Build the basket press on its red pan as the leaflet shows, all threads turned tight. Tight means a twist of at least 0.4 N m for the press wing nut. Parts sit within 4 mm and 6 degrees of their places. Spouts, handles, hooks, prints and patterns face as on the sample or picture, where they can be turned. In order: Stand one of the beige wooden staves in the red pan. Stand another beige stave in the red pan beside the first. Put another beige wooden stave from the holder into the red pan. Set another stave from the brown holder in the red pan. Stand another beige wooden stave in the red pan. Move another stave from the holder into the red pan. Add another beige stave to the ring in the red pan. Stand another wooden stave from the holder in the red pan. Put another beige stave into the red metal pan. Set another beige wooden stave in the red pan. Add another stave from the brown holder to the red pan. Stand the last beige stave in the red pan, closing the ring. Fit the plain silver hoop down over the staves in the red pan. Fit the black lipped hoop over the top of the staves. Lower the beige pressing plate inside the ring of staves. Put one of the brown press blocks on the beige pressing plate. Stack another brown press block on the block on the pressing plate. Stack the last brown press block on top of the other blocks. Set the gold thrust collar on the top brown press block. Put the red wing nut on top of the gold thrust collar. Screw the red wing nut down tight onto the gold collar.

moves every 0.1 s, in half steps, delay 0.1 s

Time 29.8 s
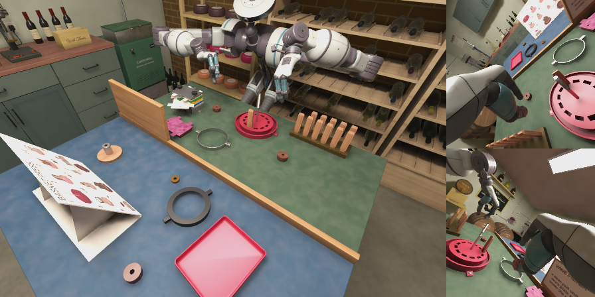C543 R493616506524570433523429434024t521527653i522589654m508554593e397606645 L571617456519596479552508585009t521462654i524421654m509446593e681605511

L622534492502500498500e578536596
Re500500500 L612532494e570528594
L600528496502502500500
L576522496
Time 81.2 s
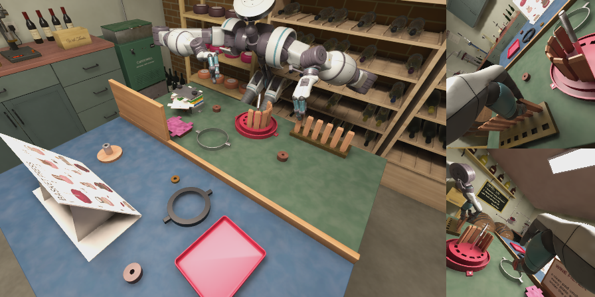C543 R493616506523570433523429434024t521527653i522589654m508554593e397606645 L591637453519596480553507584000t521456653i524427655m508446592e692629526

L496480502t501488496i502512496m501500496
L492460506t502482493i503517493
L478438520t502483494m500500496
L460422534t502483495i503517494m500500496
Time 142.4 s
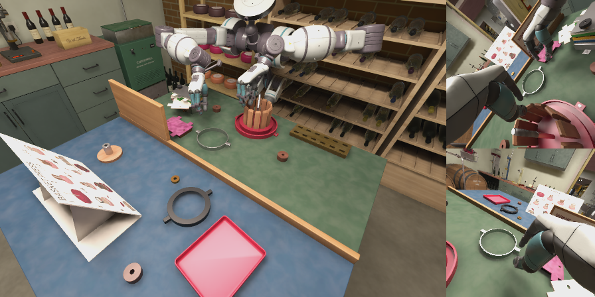C543 R476642463521595476454488412015t521533653i523583655m508554593e417597596 L528624461503598480583509556011t521463653i523420655m509444582e660567505

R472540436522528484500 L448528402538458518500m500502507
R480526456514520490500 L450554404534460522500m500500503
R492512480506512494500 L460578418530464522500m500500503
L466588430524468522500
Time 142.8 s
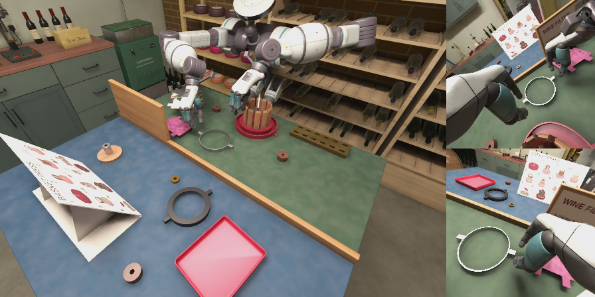C543 R471650452529595487439507421015t521533653i523583655m508554593e424600586 L517630443493600507563499578015t521467653i523417655m509445589e645565497

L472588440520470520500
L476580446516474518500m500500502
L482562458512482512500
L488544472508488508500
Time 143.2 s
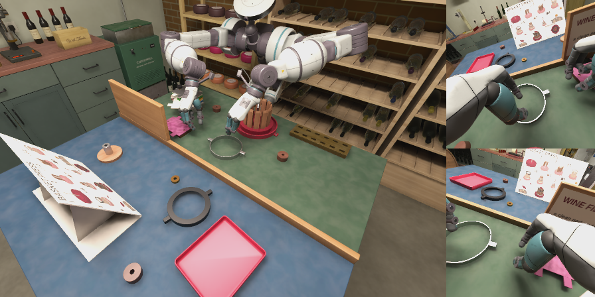C543 R471649452529595486438507422015t521533653i523583655m508554593e424600587 L511646431478596519547493588015t521467653i523417655m509446592e637570492

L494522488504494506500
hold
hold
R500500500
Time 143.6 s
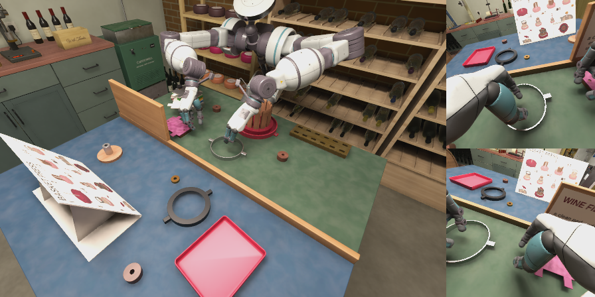C543 R471649452529595486438507422015t521533653i523583655m508554593e424600586 L509650429474594521544492590015t521467653i523417655m509446593e636571491

R502500496 L502502498
R516500482 L518502484500498500500
R536500464 L538500466
R558500444500498502500e552496446 L560500446500498500500
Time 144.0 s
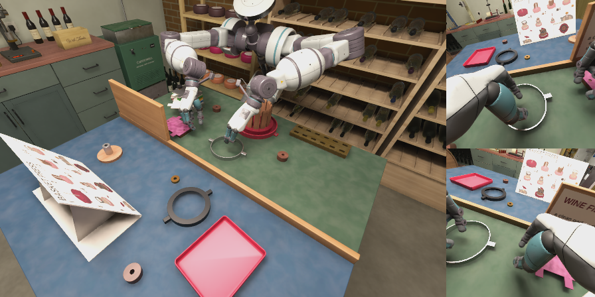C543 R473649450529595486438507422016t521533653i523583655m508554593e427600583 L511650427474595520543492590015t521467653i523417655m509446593e638573491

R572500432e566494434 L572500434e536528504
R564498440e562496442 L564500442500498500500e532528504
R544500458e546498460 L546500460
R520498480 L522498480
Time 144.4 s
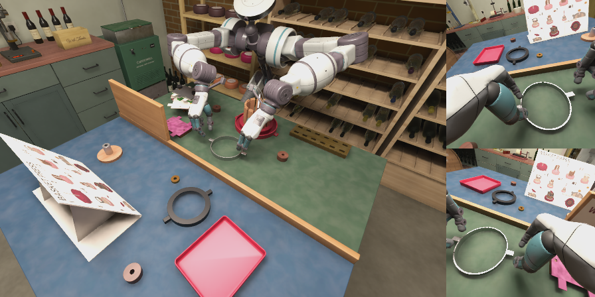C543 R486649438528595487439507421016t521533653i523583655m508554593e439599571 L525650415474594520542492591015t521467653i523417655m509446593e644578492

hold
hold
R498500500
hold
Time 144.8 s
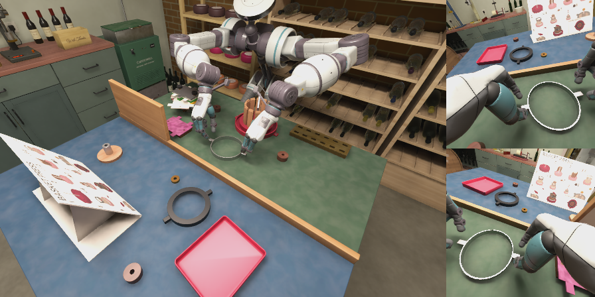C543 R487649436528595486439507421016t521533653i523583655m508554593e440599571 L526650414474595520542493591015t521467653i523417655m509446593e645578492

hold
R502512500 L498514500
R502526500 L498526500
R500538500 L498538498
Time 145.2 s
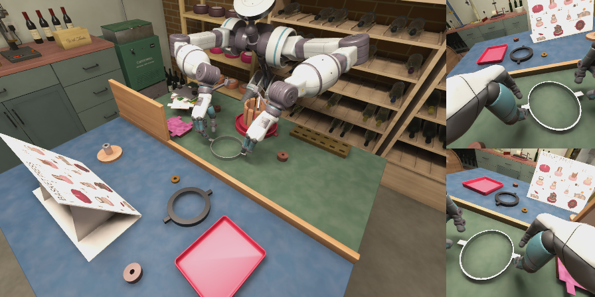C543 R488650436528595486439507421016t521533653i523583655m508554593e440601570 L526652414474595520542493591015t521467653i523417655m509446593e644578492

R500538498t500502500i500496500 L500538498t500499500i500501500
R500532500498500500500t500505500i501493500 L500534500t500496500i501504500
R500526500i501493500 L500526500
R500516502t500505500i501493500 L500516500i501504500
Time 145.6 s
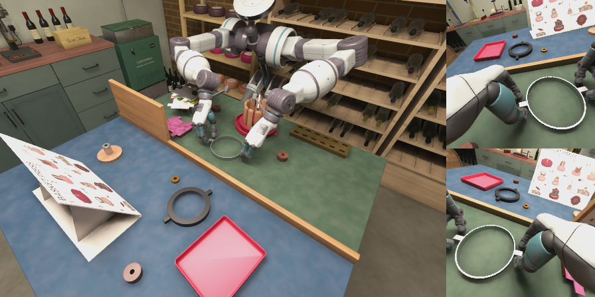C543 R488658436528595486439506421010t521536653i523579655m508554593e440605571 L526659413474595520542492591012t522465653i523419655m509446593e643580491

R500506500t500504500i501493500 Lt500497500i500504500
Rt500504500i501493500 Li500504500
Rt500504500i501493500 Lt500497500i500504500
Rt500503499i501495498 Lt499497500i500504500
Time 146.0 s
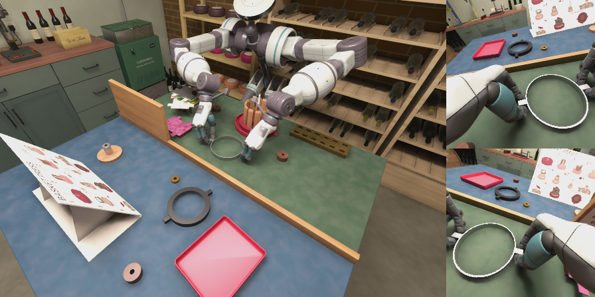C543 R488659436528595485439506421003t522539654i524572656m508554593e440605571 L526660413474595520542493591006t522461653i524424655m509446593e643580491

Rt501510497i502489496m500500497 Lt499497500i500504500
Rt502517494i503484493m500499496 Lt500497500i501505500
Rt502518494i503483493 Lt501497499i501504499
Rt502518494i503482493m500500496 Lt501490497i501510496m500500497
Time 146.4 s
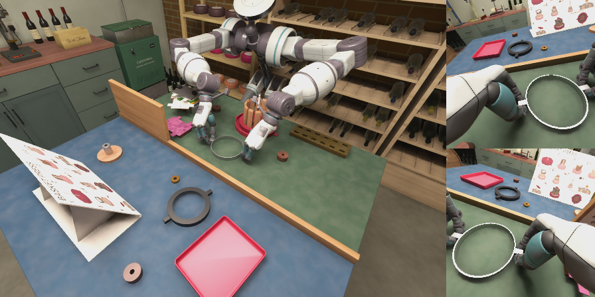C543 R488659436528595485439506421001t522541653i525570655m508554590e440605571 L526660413474595520542493591003t521460653i524427655m509446593e643580491

Rm500500496 Lt502484495i503515494m500501496
Rm500500496 Lt502484495i503515494
Rm500500496 Lt502484495i503515495m500500496
R502492502 L500490502m500500496
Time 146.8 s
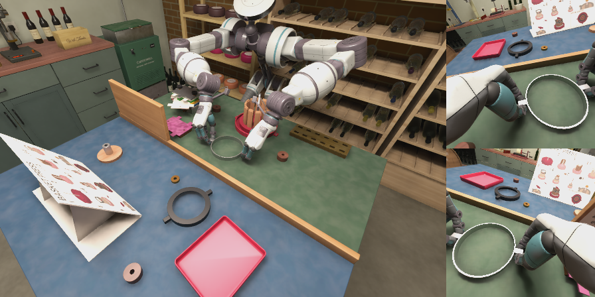C543 R488659436528595485439506421000t522541653i525570655m508554585e440605571 L526660413474595520542492591000t522458653i525428654m509446589e643580491

R504472504m500500496e498480504 L502472504500502500500m500500496
R510448512e496466506 L508448512m500500496
R522422526500502500500t502517495m500501497e494454510 L520424524500502500500
R534410540e490448516 L530408536500502500500i502516494m500500496
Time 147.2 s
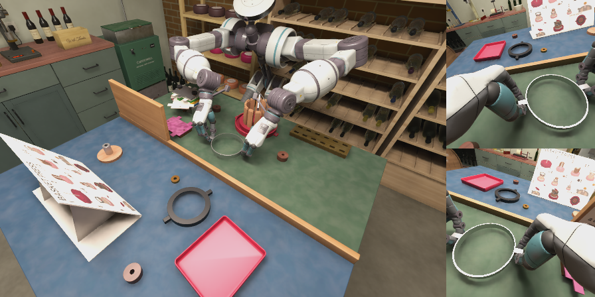C543 R489653437528595485439506421000t522541653i525571655m508554581e439600572 L527654415474595520542492590000t522458652i525428655m509446584e647579493

R538400544500502500500e492444516 L534402542500504500500
R538402546502504500500m500501499e496446514 L534404542m500499497
R536402544502504498500e498440514 L534404538502504500500e526496514
R538404544e500440514 L534404540502504500500e540494526
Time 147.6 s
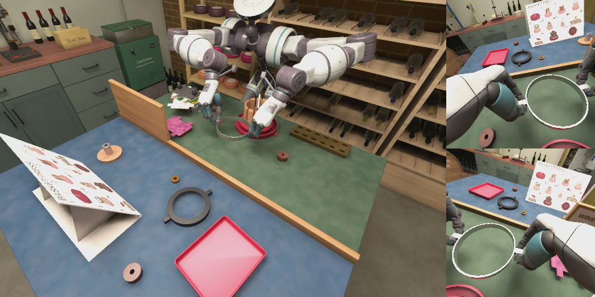C543 R497633447528595484436506423001t522541653i526571655m508555579e437588575 L534634423474595520544493590001t522458652i525428655m509445580e657577499

R538402544500502500500e504440514 L534402540502504500500e538492526
R542406550500504500500e506442514 L538406546500504500500
R550414560500504500500e506446514 L544418552500506498500
R558434568502504500500e504452516 L552436562502506498500
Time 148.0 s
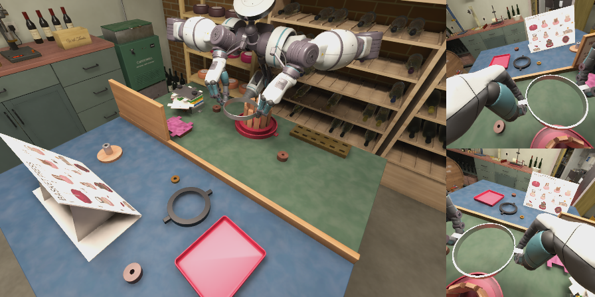C543 R505614456528595483435506424001t522541653i526571655m508556579e438576578 L541614431475595520546493588001t522458652i525428655m509445579e666577505

R566460578502504500500e502460516 L560460570502506500500
R572486584502506500500e502470512 L564488576502508500500
R574516584502506500500e502484506 L564516576502508498500
R566540574502506500500e502496500 L556542568502506498500
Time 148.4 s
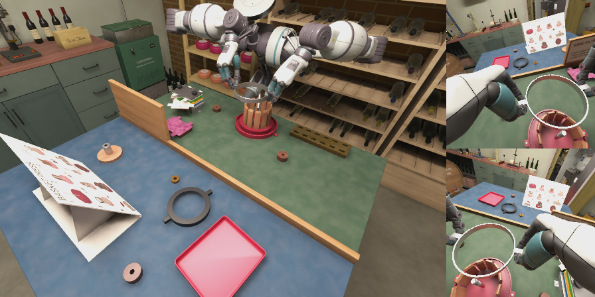C543 R518607473527595482432506427001t522541653i526571655m508556579e438569581 L554608446476595521550494586001t522458652i525428654m509445579e679589512

R548570556e498516494 L542570550502506500500
R530578536502502500500e494528492 L526578532
R514570516e496530490 L512570514
R506546506e498522492 L502548506
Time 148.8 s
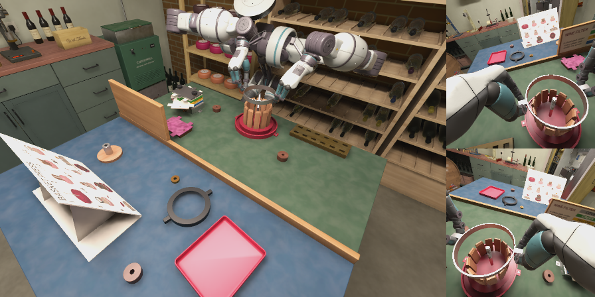C543 R527620483526595481430505429001t522541653i525571655m508556579e438574580 L562621456476595522553494585001t522458652i525428654m509445579e686605516

R502522502e496512498 L500522502
Re498504500
hold
hold
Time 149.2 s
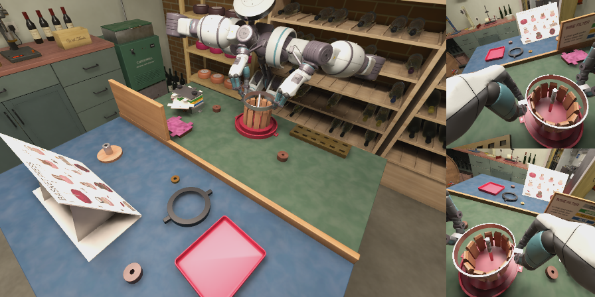C543 R527625484526595482430506429001t522541653i525571655m508556579e438575579 L562625456477595522553493585001t521458652i525428654m509445579e687606517

hold
R500510500 L498510502
R500520502498500500500t503517495 L498520504498500500500
R500528502 L500528504
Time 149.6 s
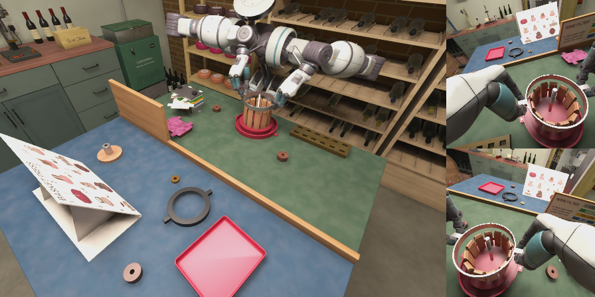C543 R527626484526595482430506429001t522541653i525571655m508556579e437576579 L562627456477595522553493585001t521458652i525428654m509445579e687607517

R500530500 L500530502
R500538500e498516496 L500540502
R502550500e496520496 L500550500
R502556500e496526494 L500556500
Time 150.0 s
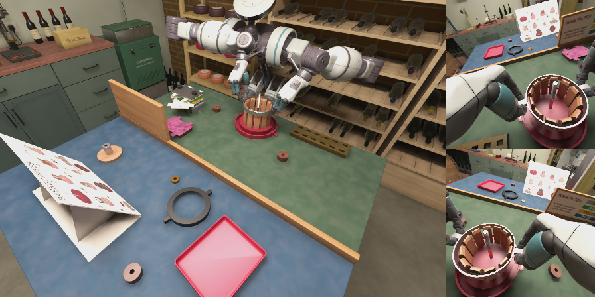C543 R527634484526595481430505429001t522541653i525571655m508556579e436580578 L562635456477595522553494585001t521458652i525428655m509445579e688610518

R502558500e496532492 L500558500
R500558500e496530492 L500560502t503484495m500499499
R500558500e498530494 L500558502
R500548500 L500546502
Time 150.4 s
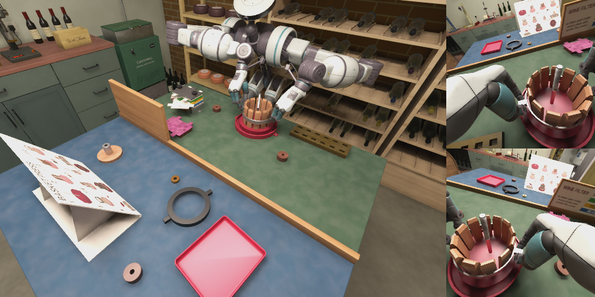C543 R527647484526595481430506429001t522541653i525571655m508556579e436586577 L562647456477595522553494585001t522458652i525428655m509444579e689614520

R500530498 L500532500
R500520500 L500522502
R502514502 L500516502
R502508500
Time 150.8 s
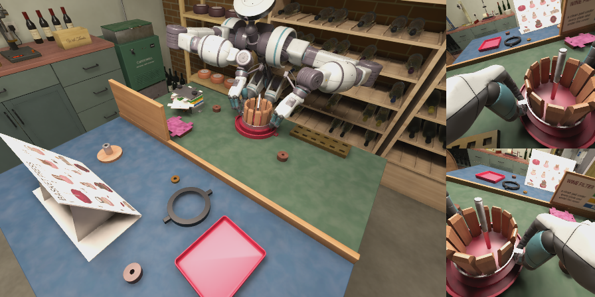C543 R527652484526595481430506429001t522541653i526571655m508556579e436590576 L562652456477595522553494585001t522458652i525428654m509444579e690615520

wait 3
R500500500t502509498i501491497 Lt502492498i501508498
Rt500500501i500499500 Lt501500500i500501500
Rt500499500i500501500 L498500500t500501500i500499500
R500500498
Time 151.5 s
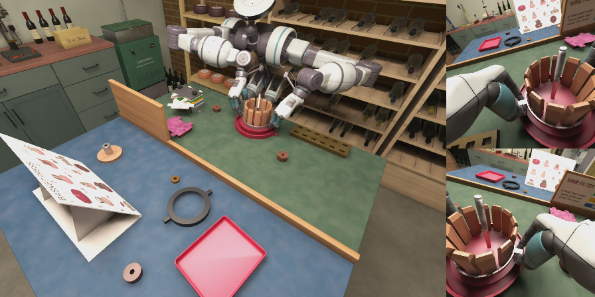C543 R527652484526595481430505429004t522540654i525572656m508556579e436590576 L562652456476595522553494585004t521459653i524427655m509444579e690615520

Rt500499499i500500499 Lt500501500i500499500
Ri500501500 L500502500
Rt500495500i499505500m500500501 Lt500504500i499496500
R500496500t500493500i498510499m500499506 L500498500i499495499
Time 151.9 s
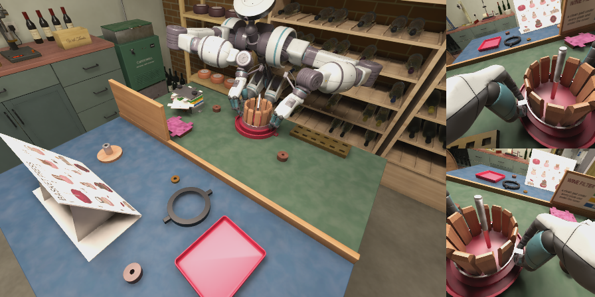C543 R527652484526595481430506429007t522538653i525574655m508556579e436590576 L562653456476595522553494585006t521461653i524425655m509444579e690615520

R500480500t500495500i498507499m500500507 L500478500m500500501
R496462498500496502500t500500501i499502500e500474506 L500452500t500501500m500502505
R480454486504484510500t500499500i499502500m500501505 L500416500i499498501m500504507
R458458470508472520500i500503500m500500503 L500390500m500501506
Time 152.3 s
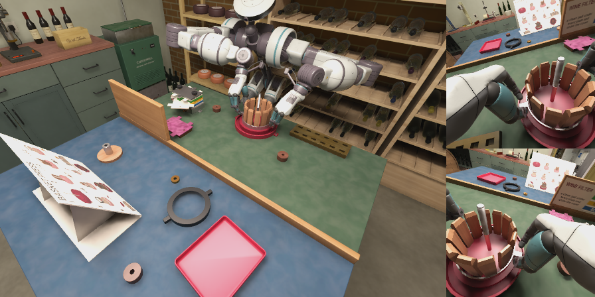C543 R527647483526595482431505428014t522534653i523580655m509555586e436588577 L562646456476595522553494585010t521464653i523421654m509445582e689615520

R440472454510458528500m500500503e496468514 L492372492498504500500m500500504
R430492446512450534500i500502500m500500503e496474512 L482378478496512498500t500503501i500498500m500500503
R430502440512446536500e500482506 L460410446490532494500i500497500m500500503
R438508438510446536500i499500500m500500502e508490494 L438450416484550490500m500500503e424380448
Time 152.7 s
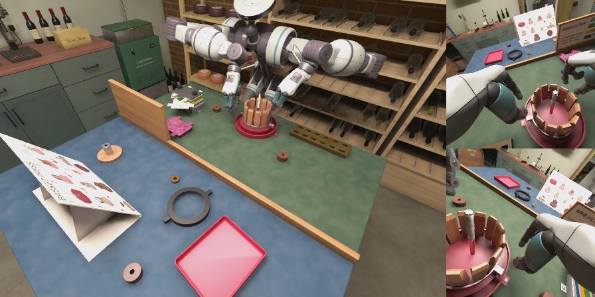C543 R512643473505600496461499408017t521532653i523584655m509555591e436580579 L558620451480596520561496579013t521466653i523418655m509447588e683597514

R456510434506446538500m500499502e518494486 L424490396480560488500t500501500m500500503
R472508430502446538500e528496476 L418512390478562490500m500500503
R494508428498446538500e536496470 L414520394476564492500m500500503
R510506426492446538500m500500501e542496466 L408520402474566494500m500499502
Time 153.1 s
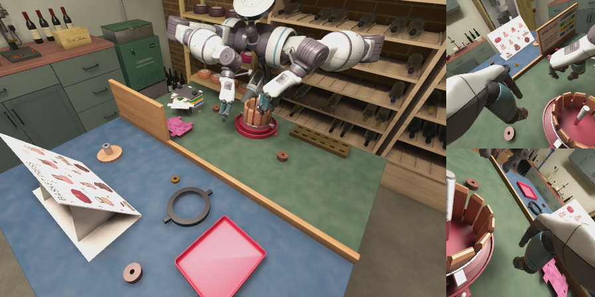C543 R504644459479598496499496400016t522532653i523584655m509554592e441579575 L542620429495599511589500546015t521467653i523417655m509447591e660577501

R528508424490446538500 L400522416474566496500
R538508420488446538500 L392524428474566498500
R542510424486450534500 L384526444474568502500
R538510434486456530500 L378524456474568504500
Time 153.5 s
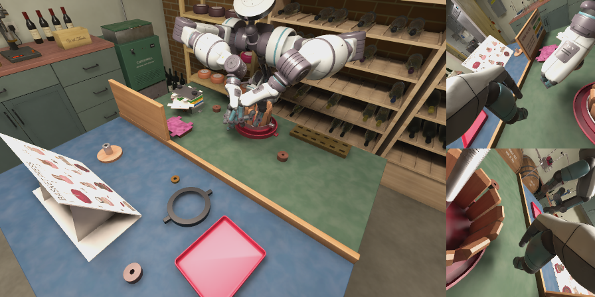C543 R509645444460590480533494406016t522532653i523584655m509554593e449579569 L524623415498600497600502505015t521467653i523417655m509446592e638574491

R530506450490466522500e520538476 L374522470474566508500
R520504466492476516500 L372520482474564510500
R510504484496488508500 L372528488476562510500
Re496524498 L378538490476558508500e356554488
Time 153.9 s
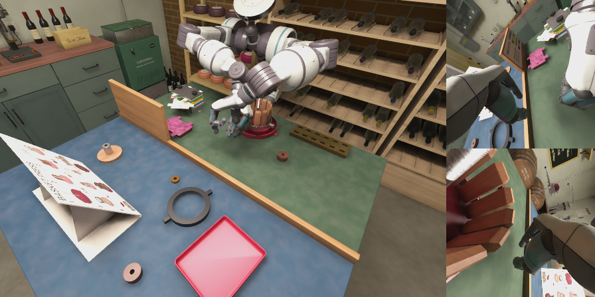C543 R514645434453581466553495416016t522532653i523584655m509555593e455585563 L494629408485597482588505454015t521467653i523417655m509446592e600582481

Re492526500 L404564492482546506500e380566492
R498504500 L434584492488532506500
L468578494492516504500
L490554498496506502500
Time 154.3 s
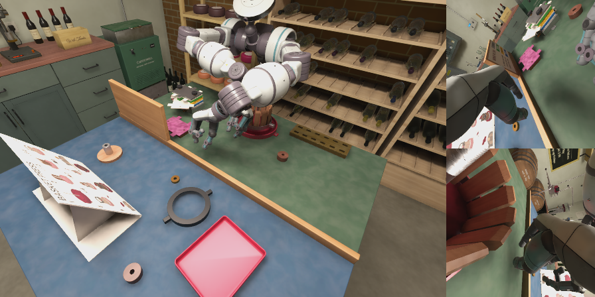C543 R514646433453581465554495416016t522532653i523584655m509555593e454588563 L478643406476594477574503433015t521467653i523417655m509446592e581594480

L504526500
hold
L500500500
hold
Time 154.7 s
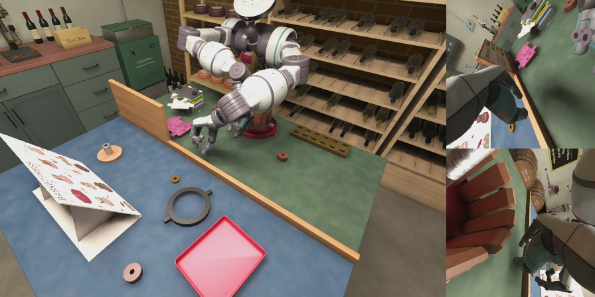C543 R514645434453581465554495416016t522532653i523584655m509555593e454588563 L478647406475594477574503432015t521467653i523417655m509446592e582596480

hold
hold
hold
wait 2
B503501500
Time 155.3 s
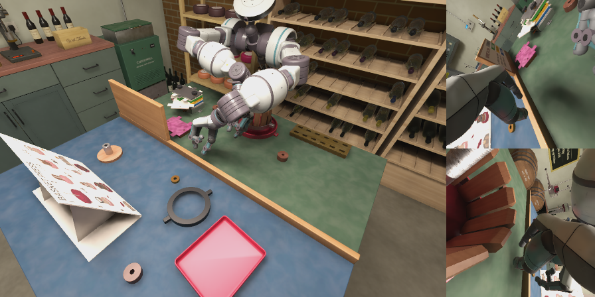C543 R514645434453581465554495416016t522532653i523584655m509555593e454588563 L478647406476594477574503433015t521467653i523417655m509446592e582596480

B510504500
B522508500
L500506494 B534512500
B545516500
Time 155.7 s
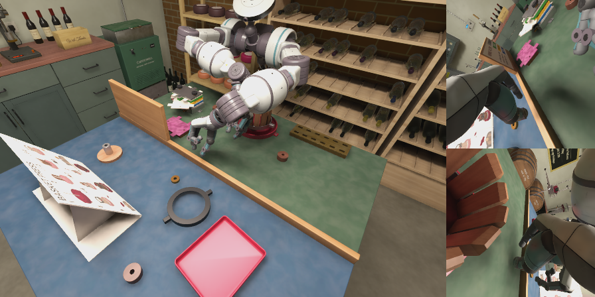C543 R512644427453581465554494416016t522532653i523584655m509555593e452588555 L476646399475594476574502433015t521467653i523417655m509446592e579596472

B553520499
B559522499
B562523500
B564524500
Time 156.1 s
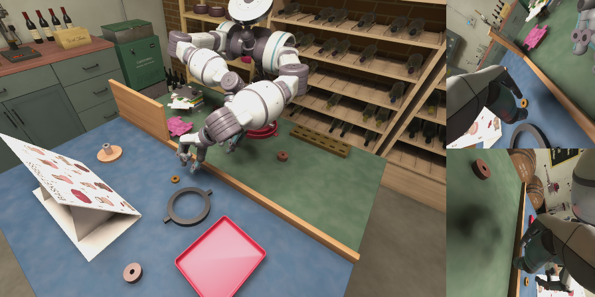C543 R504645402453581465554495416016t522532653i523584655m509555593e444588531 L468647375475594477574503432015t521467653i523417655m509446592e571596448

B563524500
B559522499
B554520500
B546517500
